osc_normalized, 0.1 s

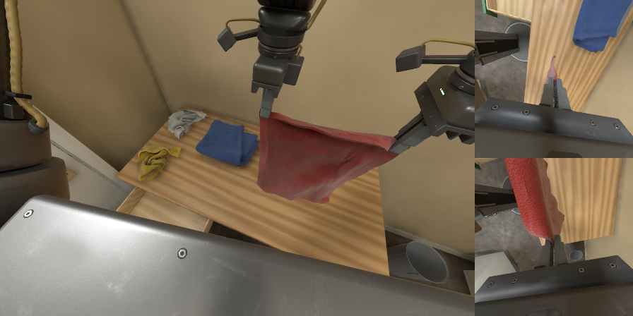R 371 -249 1295, 0 0 -100, 99 -17 0, 5. L 415 11 1298, 0 0 -100, 99 -17 0, 4. Base. Head 12 56. Camera 118 14 1534, 55 12 -83, 21 -98 0

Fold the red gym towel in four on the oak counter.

[0.001, -0.003, 0.002, 0.000, 0.000, 0.000, 1.00, 0.004, -0.001, 0.004, 0.000, 0.000, 0.000, 1.00, 0.000, 0.000, 0.000, 0.000, 0.000]
